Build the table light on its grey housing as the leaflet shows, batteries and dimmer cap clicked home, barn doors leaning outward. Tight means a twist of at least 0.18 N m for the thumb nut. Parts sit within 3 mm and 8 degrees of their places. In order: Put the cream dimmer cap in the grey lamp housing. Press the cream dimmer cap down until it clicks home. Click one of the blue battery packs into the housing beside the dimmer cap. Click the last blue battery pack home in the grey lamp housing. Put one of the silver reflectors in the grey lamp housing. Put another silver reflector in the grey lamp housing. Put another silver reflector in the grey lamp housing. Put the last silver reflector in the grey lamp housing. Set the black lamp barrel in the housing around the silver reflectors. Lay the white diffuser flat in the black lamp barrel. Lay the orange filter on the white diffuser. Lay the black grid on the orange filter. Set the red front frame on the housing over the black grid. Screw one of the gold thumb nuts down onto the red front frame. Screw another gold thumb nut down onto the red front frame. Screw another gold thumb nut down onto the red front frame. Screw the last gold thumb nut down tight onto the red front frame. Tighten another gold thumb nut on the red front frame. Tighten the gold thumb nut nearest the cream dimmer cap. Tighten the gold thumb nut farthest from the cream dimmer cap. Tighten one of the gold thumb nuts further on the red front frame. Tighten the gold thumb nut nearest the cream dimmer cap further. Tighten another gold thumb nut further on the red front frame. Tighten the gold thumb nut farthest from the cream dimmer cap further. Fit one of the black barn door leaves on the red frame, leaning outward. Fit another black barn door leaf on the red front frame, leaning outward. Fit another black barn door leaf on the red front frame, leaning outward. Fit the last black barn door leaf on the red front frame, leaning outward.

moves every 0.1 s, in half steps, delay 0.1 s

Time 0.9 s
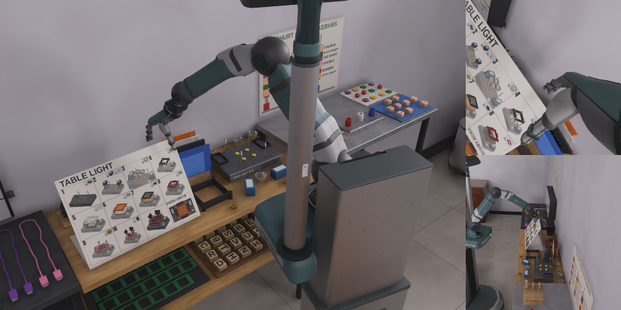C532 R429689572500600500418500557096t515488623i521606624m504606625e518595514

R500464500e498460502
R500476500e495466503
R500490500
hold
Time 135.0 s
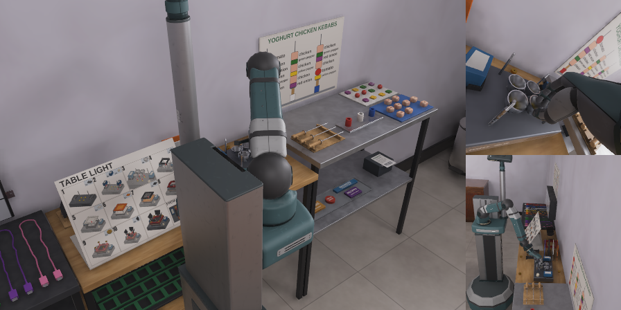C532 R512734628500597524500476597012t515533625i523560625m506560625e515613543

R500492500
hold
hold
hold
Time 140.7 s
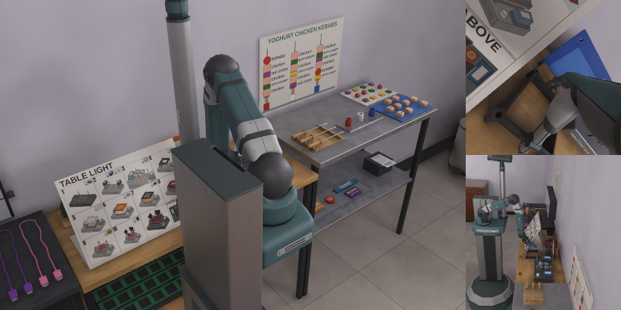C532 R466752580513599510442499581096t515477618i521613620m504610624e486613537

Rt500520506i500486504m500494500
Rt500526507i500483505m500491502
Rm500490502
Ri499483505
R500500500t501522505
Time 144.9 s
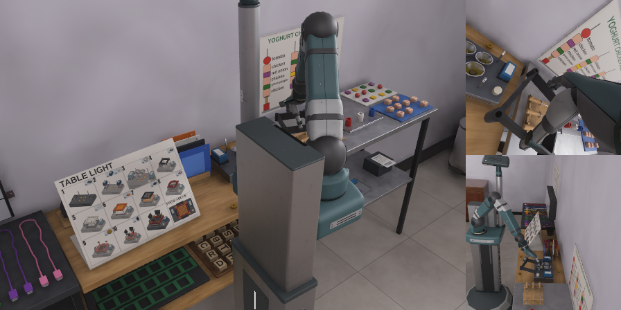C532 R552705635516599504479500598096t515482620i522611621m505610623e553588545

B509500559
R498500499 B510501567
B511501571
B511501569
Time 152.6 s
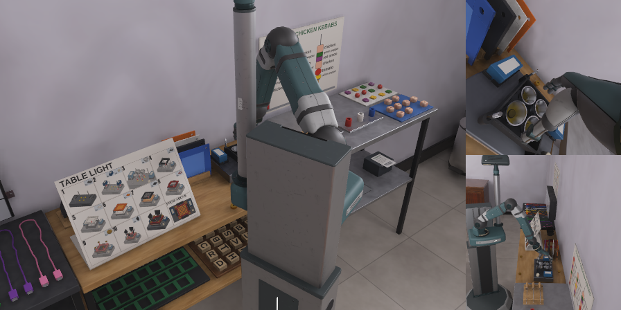C532 R501729635514599509444501583091t516494624i521600625m504601625e530603564

R470438500500500503500t500512500i500487500m500487500
R465426500499500504500t500511500i500488500m500487500
R463422501499500504500t499513500i500487500m500488500
R460422499499498504500t500513500i500488500m500488500
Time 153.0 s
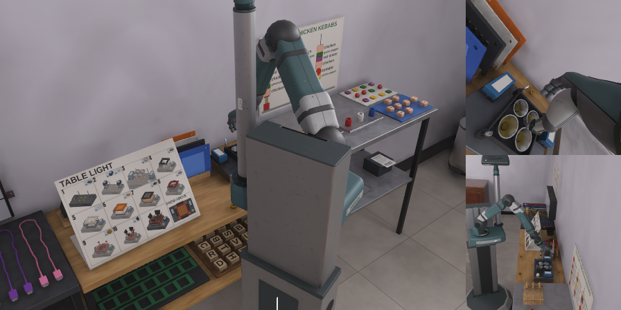C532 R494715635511599509444499583056t515511625i521581625m504584625e530595557

R456428497499498504500t500511500i500488500m500488500
R445446495500498506500t500509500i500488500m500488500
R436464492499498507500t500509500i500488500m500489500
R425482490497498509500t500510500i500495500m500489500
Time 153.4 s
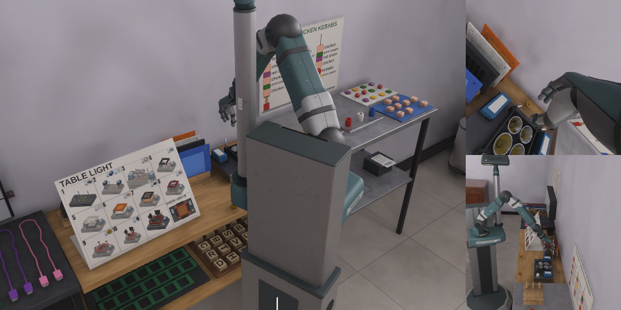C532 R485704635508599508443497582031t515522625i521567625m504571625e530591552

R416494488497496509500t500506500i500496500m500495500
R413500485497496509500t500504500m500495500
R412500483497498509500t500502499i500497499m500499500
R413500482498498511500t501511497i499492498m500496499
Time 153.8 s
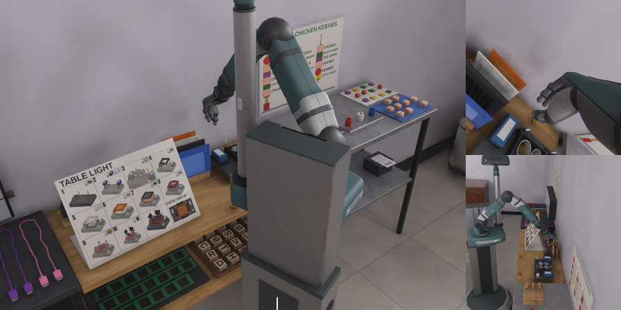C532 R468702632502600506441496581017t515530625i521562625m504563625e524593551

R414500481498498511500t500506498i499497499m500499499
R418504476497496509500t501513497i499493498m500496499
R426508477496496507500t499495502i500504502m500501501
R446524482497498506500t500502500i500498500m500499500
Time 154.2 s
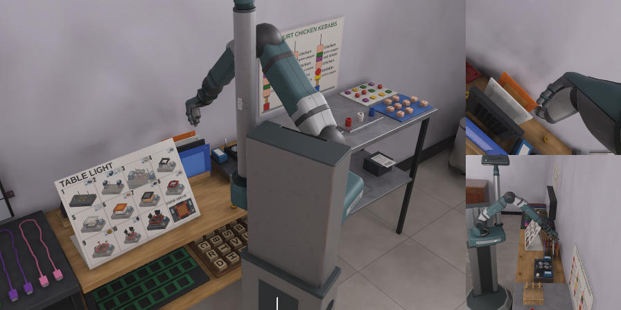C532 R449703627495600504440494580002t516540622i520556624m504560624e515598551

R467538488t499492502i501505501m500502501
R484538494500500503500
R494526497
R499512499
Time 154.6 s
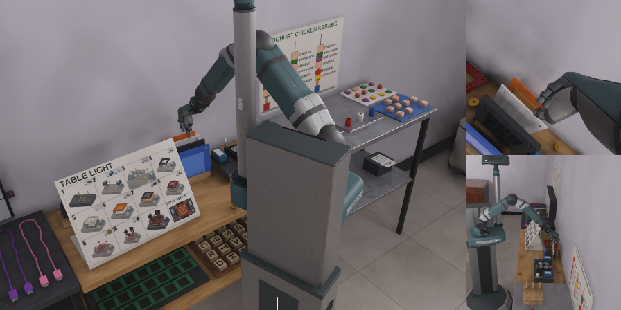C532 R444710626493600503440493580012t515534624i521560625m504561625e512602552

R500506497
hold
hold
hold
R501516499
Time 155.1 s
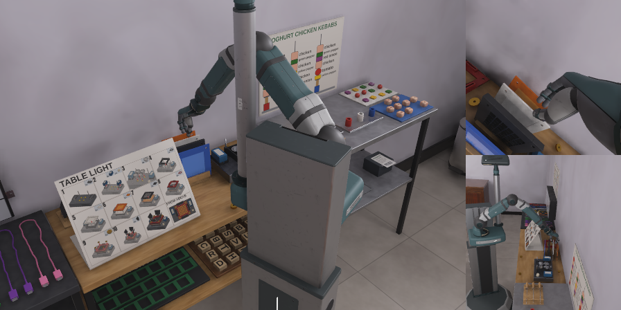C532 R444711626492600503440493579014t515532624i521561625m504562625e511603553

R500532497
R500540497500498500500
R500538497
R501524499
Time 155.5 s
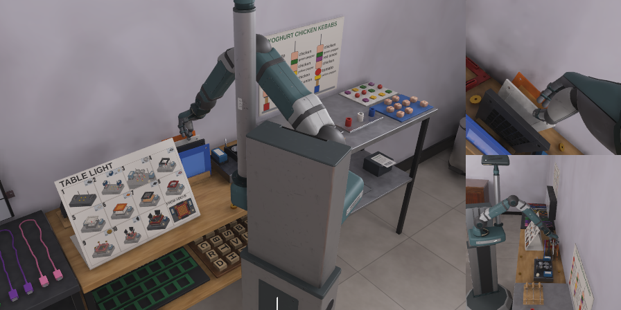C532 R444716625493600503439493579014t515532624i521561625m504562625e510605554

R500508500501500501500
R500500500
hold
Rt500505500i500496500m500495500
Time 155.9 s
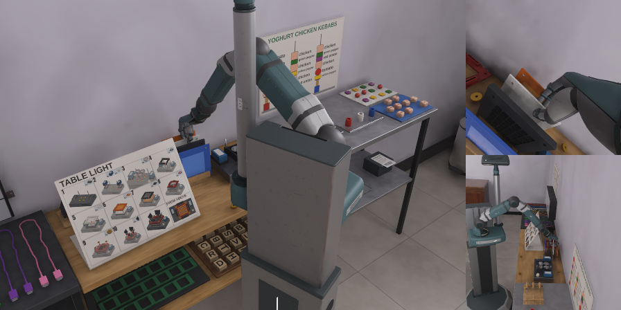C532 R444720625492600504439492579014t515532624i521561625m504562625e509607555

hold
Rt500505500i500496500m500495500
Rt500505500i500496500m500495500
Rt500504500i500496500m500495500
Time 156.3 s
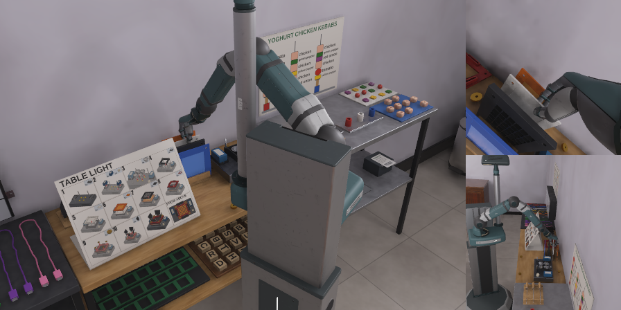C532 R444720625492600504439492579004t515537624i521557625m504556625e509607555

Ri500497500m500495500
Rt502519492i499489495m500494496
Rt505537478i498477487m501489492
Rt509548465i497469480m501484489
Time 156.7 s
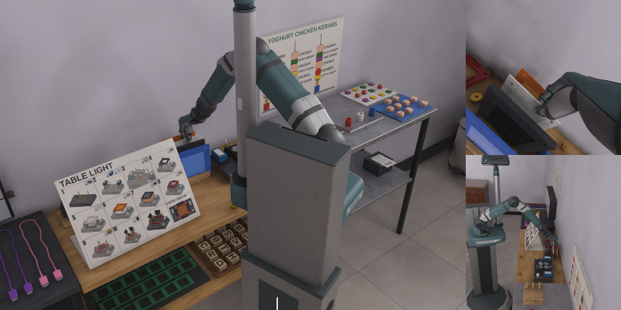C532 R444720625492600504439492579000t515540624i521554625m504553625e509607555

Rt508546467
Ri498468480m501483490
R501492499
R501482499
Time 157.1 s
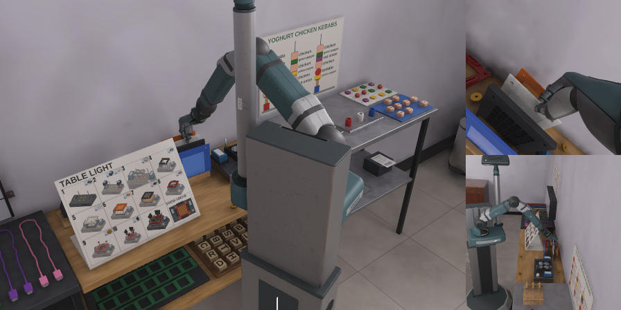C532 R444719625492600504439492579000t516542623i521554625m503553624e509607555

R500460500
R500440500
R500418500
R501400499
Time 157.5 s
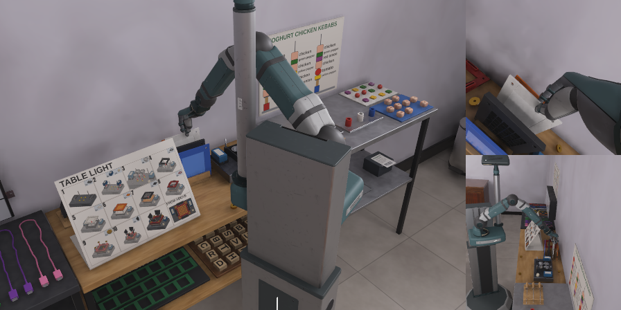C532 R444710625492600504439492579000t515542623i521554625m503553624e511603553

R501388499
R503386500
R510398501496508504500
R518414501490518510500
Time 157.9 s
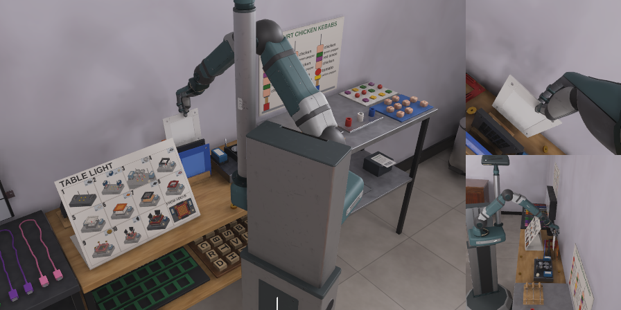C532 R445685625491600503441492580000t515542623i521554625m503553624e518591544

R535444503485534522500
R553472505480550530500
R562492506476560538500
R567500505475564542500
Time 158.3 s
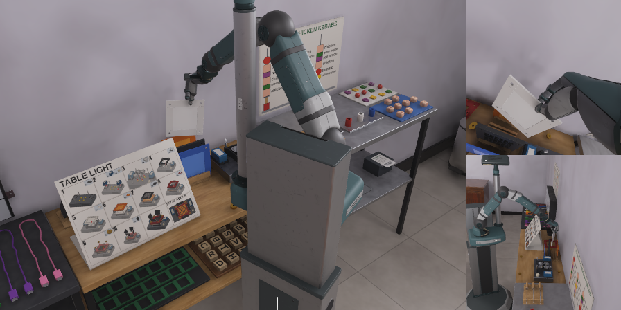C532 R452677626475597497466494594000t515542623i521554625m503553624e524586541

R569504502476564543500
R571504500476564546500t507544468
R569504499476564546500
R568504497476562546500
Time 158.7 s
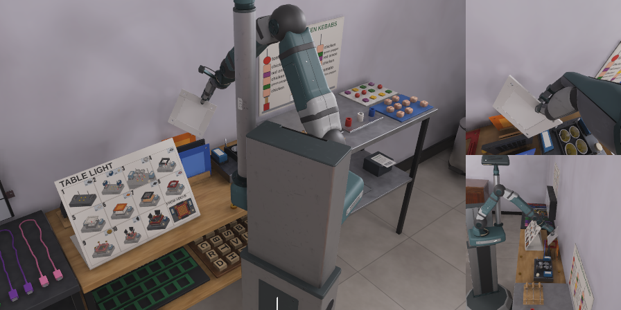C532 R466677626440580502517511598000t515542623i521554625m503553624e532580537

R568506495478562548500
R566506490478562550500
R565504489478560550500
R563506488479560552500
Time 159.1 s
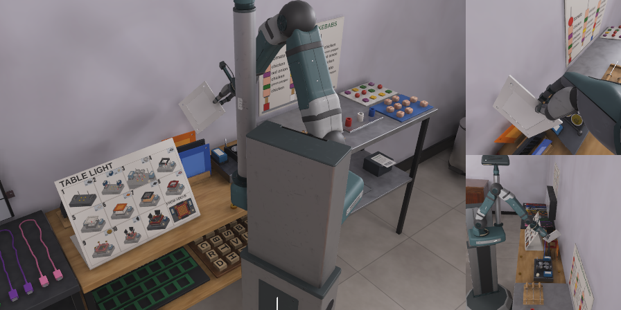C532 R477677625422559519546534582000t515542623i521554625m503553624e536578534

R562506486478560553500
R560510485479558555500
R557522482479556555500
R555544482479554555500
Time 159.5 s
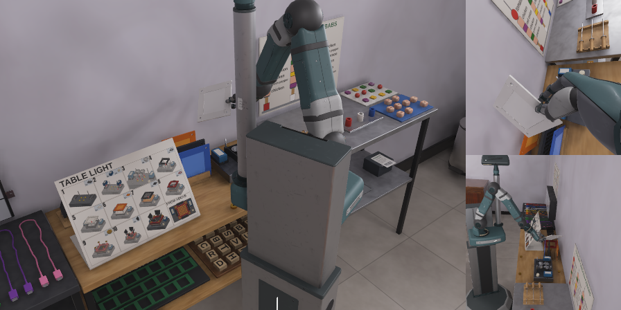C532 R491679623419529550554569548000t515542623i521554625m503553624e540576531

R552574483481552553500
R547600481482548552500
R546616480482546552500
R543622480483546550500t506544469i498467479
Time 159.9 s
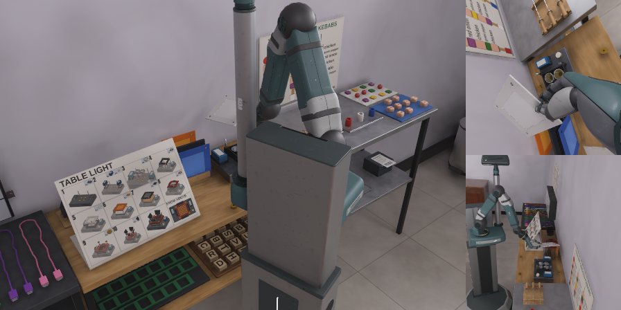C532 R501694620432511572539589523000t515542623i521554625m503553624e537581540

R536616485486538542500
R528606488490528532500
R517576494495518520500
R507548495497508509500
